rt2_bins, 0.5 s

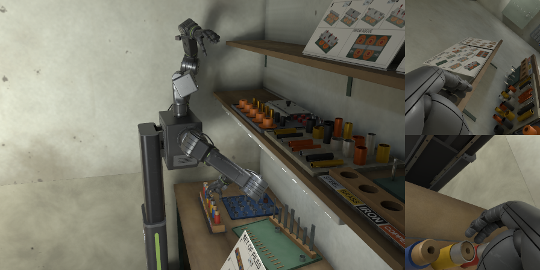R 209 -40 932, 7 10 -99, -75 66 1, 45, tips 13 10 104, 20 67 106, 5 68 105, -8 34 51, -18 33 46. L 181 -81 1702, 30 -53 -80, -18 79 -59, 81, tips 13 10 103, 18 -89 104, 3 -90 105, -11 -90 102, -24 -88 86. Base. Camera -227 -1563 1816, 23 92 -32, 97 -25 -2

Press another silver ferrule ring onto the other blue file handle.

0 176 48 133 142 143 58 111 128 128 128 128 128 128 128 128 128 128 128 130 129 129 130 128 126 128 128 128 128 0 128 128 128 128 128 128 128 128 128 128 128 128 128 128 128 128 128 128
